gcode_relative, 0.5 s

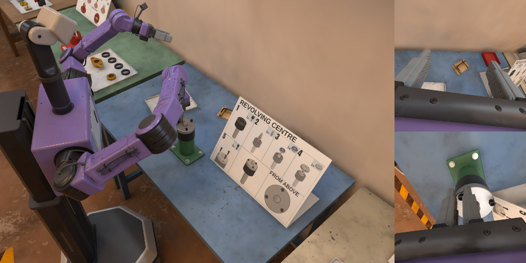R 434 53 979, 0 -1 -100, 96 28 0, 14. L 472 400 1152, 90 -18 -39, -3 -93 35, 94. Base. Camera 282 -899 1883, 17 68 -71, 97 -25 -1

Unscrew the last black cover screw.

T1 G91 G1 X-1.5 Y-4.4 Z0.1 A-0.1 B0.1 C-60.4 S13.7
